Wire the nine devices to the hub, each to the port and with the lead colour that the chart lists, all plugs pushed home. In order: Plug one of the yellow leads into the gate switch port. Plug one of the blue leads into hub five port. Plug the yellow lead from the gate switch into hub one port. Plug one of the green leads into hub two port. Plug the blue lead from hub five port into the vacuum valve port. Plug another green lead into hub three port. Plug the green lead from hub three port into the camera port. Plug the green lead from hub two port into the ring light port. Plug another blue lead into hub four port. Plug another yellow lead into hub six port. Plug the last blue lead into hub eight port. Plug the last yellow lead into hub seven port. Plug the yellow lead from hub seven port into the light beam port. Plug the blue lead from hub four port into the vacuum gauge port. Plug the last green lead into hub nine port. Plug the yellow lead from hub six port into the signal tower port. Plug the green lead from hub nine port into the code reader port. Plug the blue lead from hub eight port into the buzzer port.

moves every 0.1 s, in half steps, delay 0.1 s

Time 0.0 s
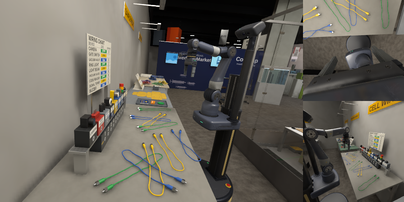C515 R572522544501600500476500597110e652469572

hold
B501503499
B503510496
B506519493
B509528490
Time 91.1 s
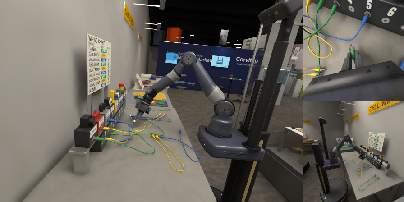C515 R480604495461587470439500579012e560491494

R478450424500552500500
R483458435500546500500
R480462442498544498500
R474464446498540498500
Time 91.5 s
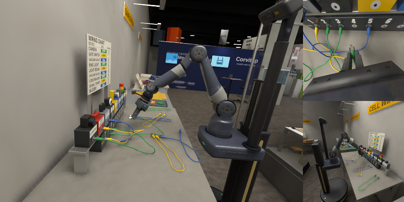C515 R475593478454588487473499596012e566484480

R457468452500536498500
R442474462500530500500
R440486480498518500500
R447492496
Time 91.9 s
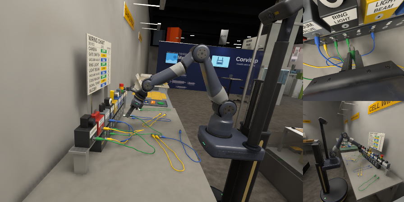C515 R466587468453588500499499600012e564485472

R468496501
hold
hold
hold
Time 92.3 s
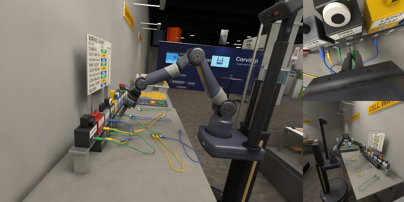C515 R458586467453588500502500600012e559489471

hold
R502500500
R498498500
R490498501502502498500
R486498503
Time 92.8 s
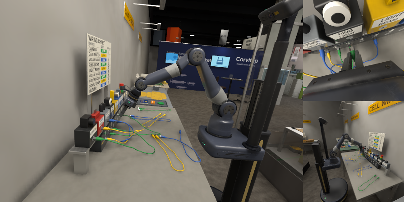C515 R458586467453588500502500600012e559489471

R484498502
R484496502
R486498501
R488496501
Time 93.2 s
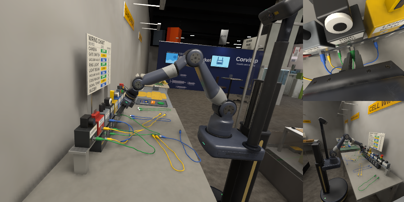C515 R454586467454589502502500600012e556491471

R488496501500500502500
R486496501
R484496502
R484496502498500504500
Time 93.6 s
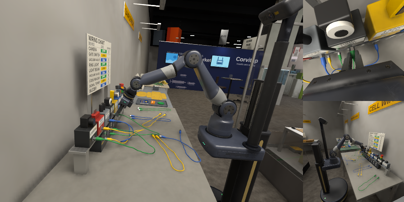C515 R452586467454589502502499600012e554493471

R484494502
hold
R490494501
hold
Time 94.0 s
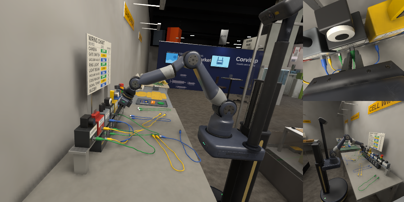C515 R451586467454589501502500600012e554494471

hold
hold
hold
hold
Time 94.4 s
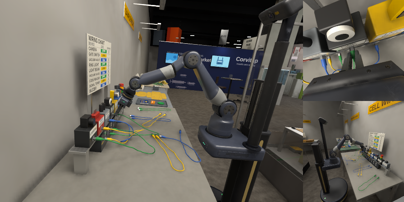C515 R451586467455589501502500600012e553494471

hold
hold
hold
hold
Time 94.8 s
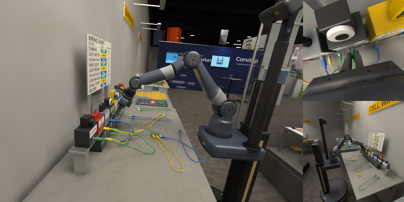C515 R451586467455589501502500600012e553494471

hold
R496496500500500504500
R500498500500500502514
R502498500500500500512
hold
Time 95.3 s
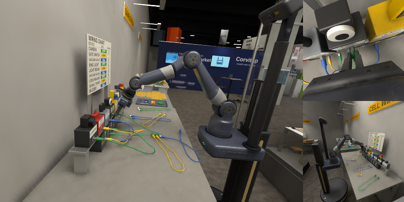C515 R451586467454589501502500600015e554493471

hold
R504494502
R516476500
R531460505
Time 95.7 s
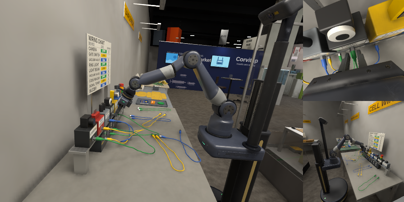C515 R451585467455589501502500600024e554493471

R556470518500498502500
R578500534500496502506
R589534547500496504500
R590558553500494504500
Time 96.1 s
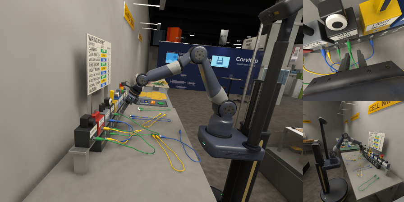C515 R462581471453588501501500600026e563485473

R586566553498494504500
R576558548498496502500
R563548540500496502500
R545534527
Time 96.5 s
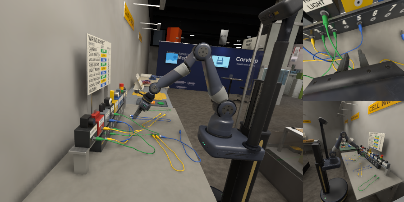C515 R480594482451587498497500600030e569481478

R526518515
R509504505
hold
hold
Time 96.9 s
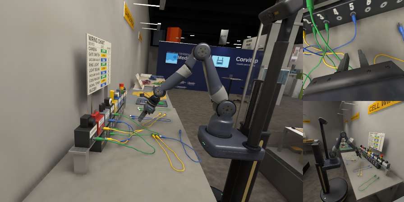C515 R486598486450587498496500600030e570481480

B500496500
B501484499
B501468497
B502455496
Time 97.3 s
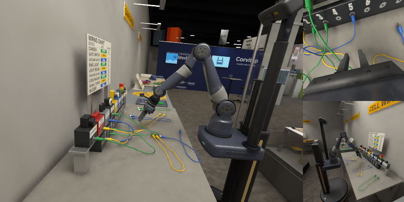C515 R486598488450587498496500600030e569481483

B502448496
B502449496
B502456497
B502467497
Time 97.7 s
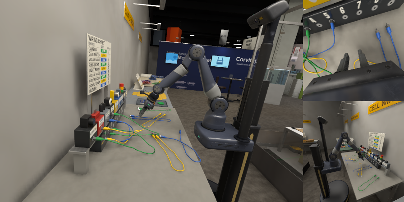C515 R485599509450587499497500600030e569481505

B501483498
hold
hold
hold
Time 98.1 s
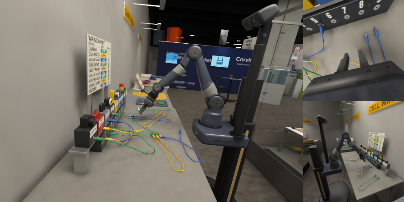C515 R485598521450587499498500600030e569481514

hold
hold
hold
R486508520500498500500
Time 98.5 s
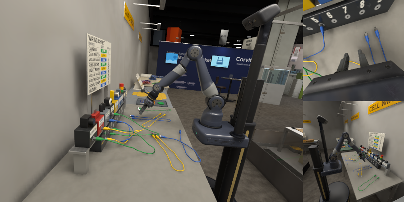C515 R485598521450587499498500600030e569481514

R469516540500494500500
R455524556500492500500
R449526563500492500500
R455526556500492500500
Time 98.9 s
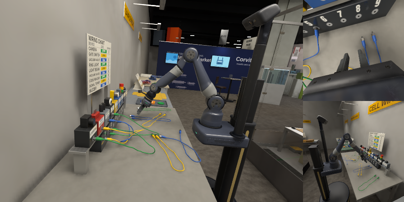C515 R479602528450587497494500600030e563486519

R465518543500494502500
R483508524500496502500
hold
hold
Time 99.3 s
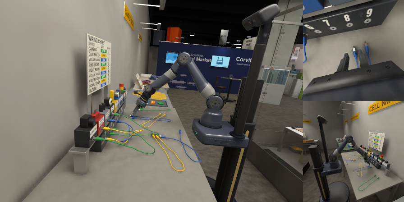C515 R471606538450587494489500599030e556492525

R502498500
R502502500500502500493
R502522500500510500500
R502542498500516500500
